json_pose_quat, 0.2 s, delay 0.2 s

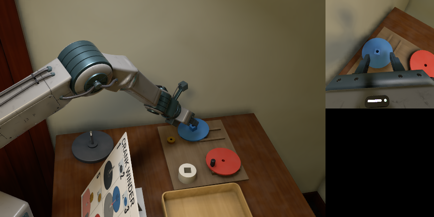R 729 -353 93, 59 -32 -74, -33 -93 14, 52. Base. Camera -153 -577 924, 71 26 -65, 37 -93 3
{"arm": {"position": [0.729, -0.353, 0.093], "rotation": [0.124, 0.923, -0.135, 0.338], "gripper": 0.052}, "base": [0.000, 0.000, 0.000]}

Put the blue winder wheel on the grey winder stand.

{"arm": {"position": [0.743, -0.352, 0.076], "rotation": [0.158, 0.876, -0.247, 0.383]}}
